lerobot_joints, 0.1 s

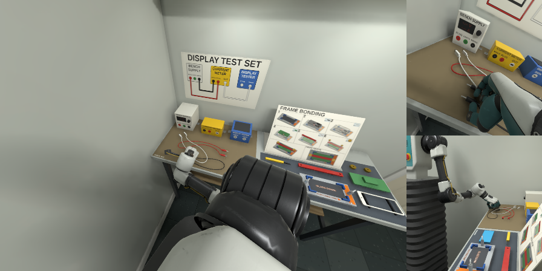R joints -8 14 98 -28 -68 89, 395 -409 7, 28 -3 -96, 27 -96 11, 5, tips 18 32 106, 18 61 108, 6 43 74, -10 40 66, -21 39 60. Torso joints 455. Base. Head -55 46. Camera 36 -70 706, 40 -57 -72, -82 -57 0
{"j1.pos": -8.1, "j2.pos": 14.0, "j3.pos": 97.6, "j4.pos": -27.6, "j5.pos": -67.9, "j6.pos": 88.9, "grip.pos": 5, "thumb_x.pos": 17.5, "thumb_y.pos": 32.4, "thumb_z.pos": 106.4, "index_x.pos": 17.9, "index_y.pos": 61.2, "index_z.pos": 108.0, "middle_x.pos": 6.2, "middle_y.pos": 43.5, "middle_z.pos": 74.1, "ring_x.pos": -9.8, "ring_y.pos": 39.9, "ring_z.pos": 66.1, "little_x.pos": -21.4, "little_y.pos": 39.1, "little_z.pos": 59.8, "t1.pos": 454.8, "forward.pos": 0.0, "left.pos": 0.0, "turn_left.pos": 0.0, "pan.pos": -55.1, "tilt.pos": 45.9}

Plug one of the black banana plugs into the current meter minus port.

{"j1.pos": -8.2, "j2.pos": 13.9, "j3.pos": 97.2, "j4.pos": -27.7, "j5.pos": -67.5, "j6.pos": 89.1, "grip.pos": 5, "thumb_x.pos": 17.5, "thumb_y.pos": 32.6, "thumb_z.pos": 106.4, "index_x.pos": 17.8, "index_y.pos": 61.3, "index_z.pos": 108.0, "middle_x.pos": 6.1, "middle_y.pos": 43.5, "middle_z.pos": 74.5, "ring_x.pos": -10.2, "ring_y.pos": 40.0, "ring_z.pos": 66.3, "little_x.pos": -21.2, "little_y.pos": 38.8, "little_z.pos": 59.8, "t1.pos": 454.8, "forward.pos": 0.0, "left.pos": 0.0, "turn_left.pos": 0.0, "pan.pos": -55.1, "tilt.pos": 45.9}
